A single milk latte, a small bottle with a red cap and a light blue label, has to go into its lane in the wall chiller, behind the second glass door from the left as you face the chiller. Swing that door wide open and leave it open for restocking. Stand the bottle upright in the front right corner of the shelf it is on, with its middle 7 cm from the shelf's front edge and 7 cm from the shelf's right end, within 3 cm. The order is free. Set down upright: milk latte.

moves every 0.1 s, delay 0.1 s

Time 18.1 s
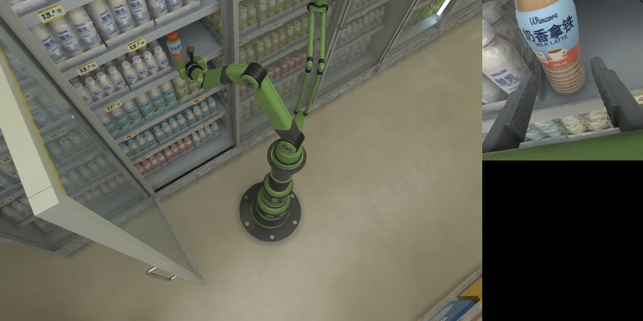C566 R431775498450534580585500553063

R486500522
R488500520
R490500516
R495499509
hold
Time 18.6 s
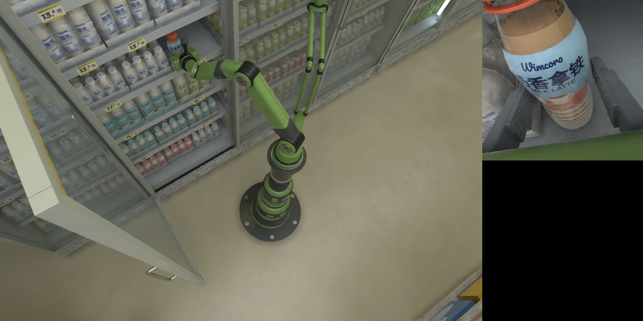C566 R425775508450534580585500553063

R500500500
hold
R500500499500499500460
R500500499500499500460
R500500500500500500460
hold
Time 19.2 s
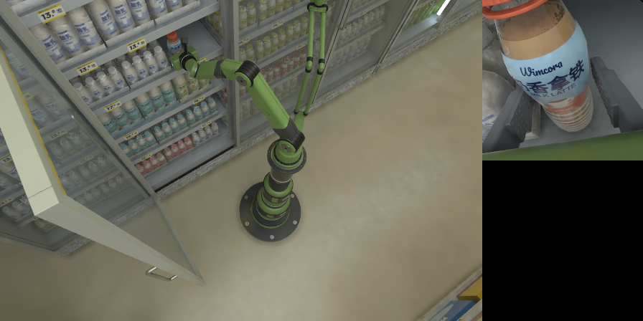C566 R425775508450534579584500554056

R499500500500500500460
R500500500500500500490
R500500500500500501490
R502497501500500501490
R503495502
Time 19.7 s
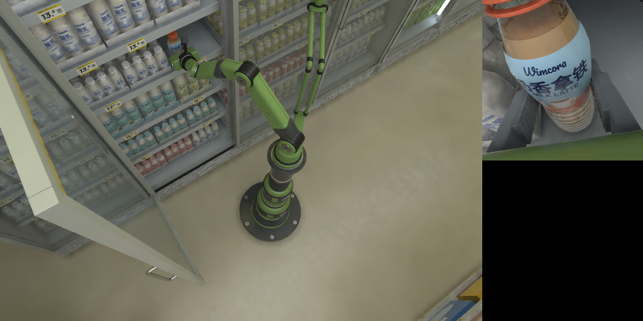C566 R425775508450534579584500554051

R504492503
R503492503
R502494502
hold
R501498500
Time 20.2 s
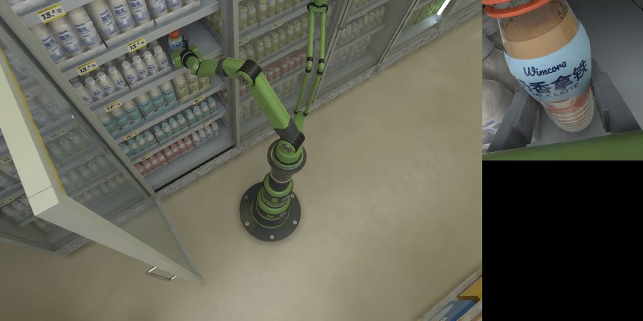C566 R426773509450534579584500554051

hold
R501499501
R505500505500501500500
R512500511500502500500
R520499519500503500500
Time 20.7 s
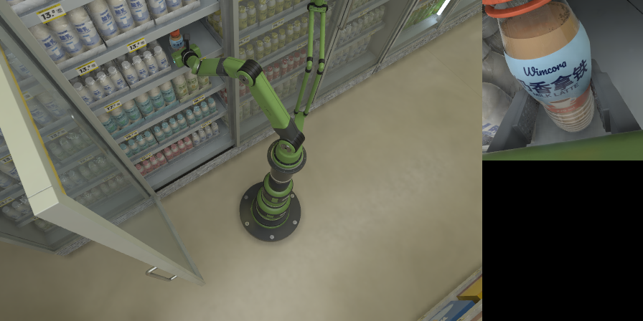C566 R428773511450534580585500553051

R525499525500504500500
R529499529500505500500
R529499529500505500500
R529500529500505500500
R526502526500505500500
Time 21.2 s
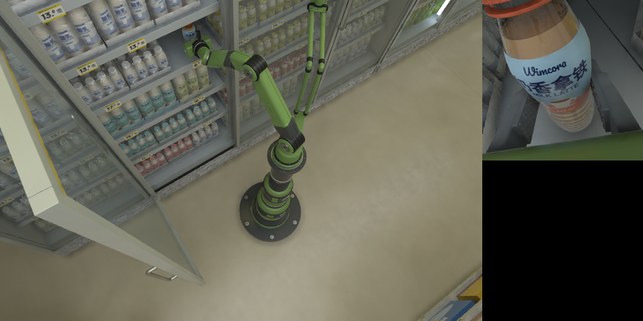C566 R442772525456534583589500546051

R518506517
R509509508
R503507502
hold
hold
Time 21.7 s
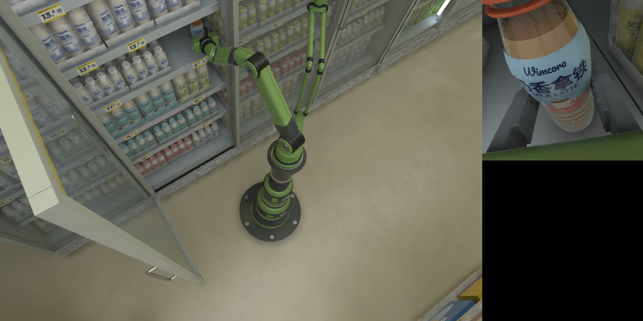C566 R448775531459534585590500543051

R500502500500500500532
hold
hold
hold
hold
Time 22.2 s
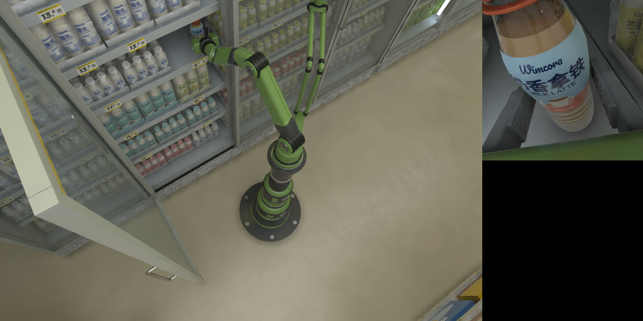C566 R448776531459534585590500543068

hold
R500500498
R503500493
R506499487
R510498478
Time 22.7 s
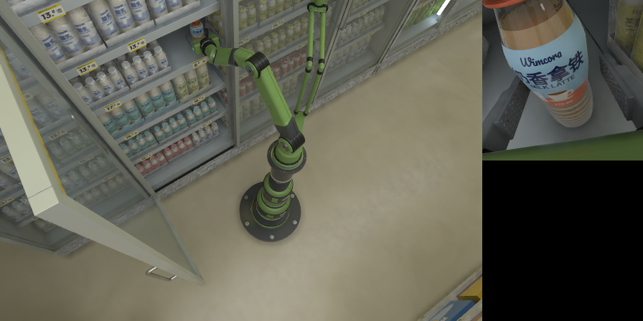C566 R449776529459534585590500543084

R513498471
R515496466499501499500
R516493464498501499500
R516488461498500499500
R516485459497500499500
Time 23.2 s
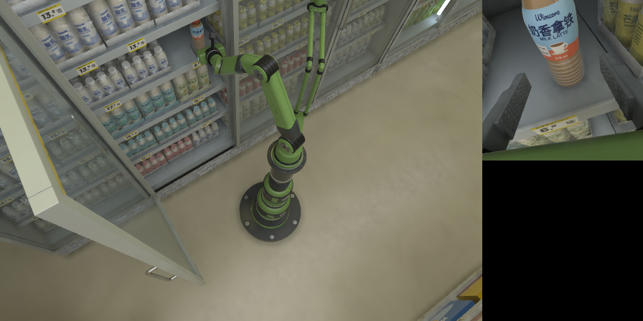C566 R456773513460535585590500543084

R515484460497500498500
R513486464497500498500
R510489473497500499500
R507493481498500499500
R503496490
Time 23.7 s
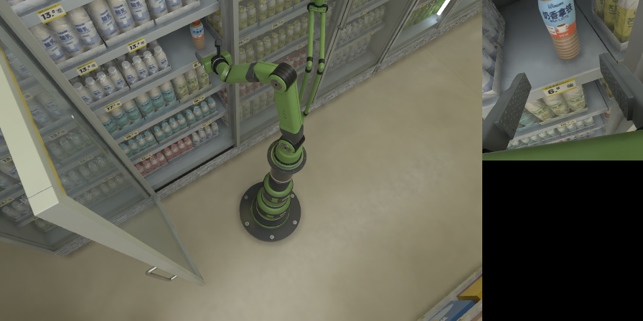C566 R463766494461540583590500543084

hold
hold
hold
hold
hold
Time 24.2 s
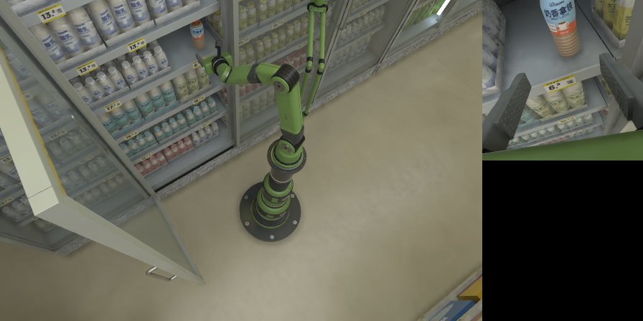C566 R464765494461541583590500543084

hold
hold
hold
hold
hold
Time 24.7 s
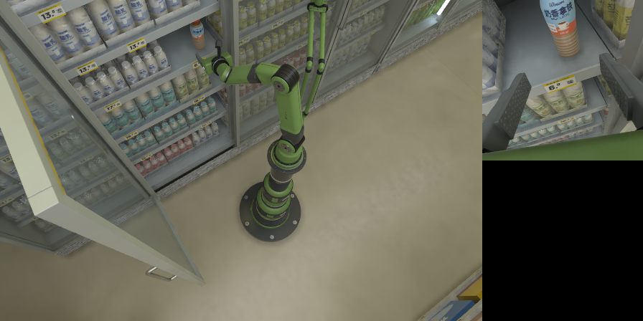C566 R464765494461541583590500543084

done
